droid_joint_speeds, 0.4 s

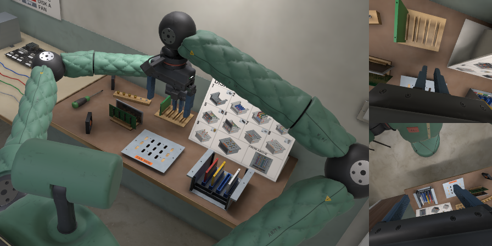R joints 132 29 -75 112 -41 105 -85, 425 3 484, 0 0 -100, 0 100 0, 110. L joints 108 42 -102 93 100 -87 -124, 856 218 126, 8 0 -100, 10 -99 1, 18. Torso joints 505. Base. Camera -243 -410 1034, 70 37 -61, 55 -82 13

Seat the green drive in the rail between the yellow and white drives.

[0.00, 0.00, 0.00, 0.00, 0.00, 0.00, 0.00, 0.00, -0.04, 0.12, -0.02, -0.34, -0.10, 0.02, -0.41, 0.83, -0.002, 0.000, 0.000, 0.000]
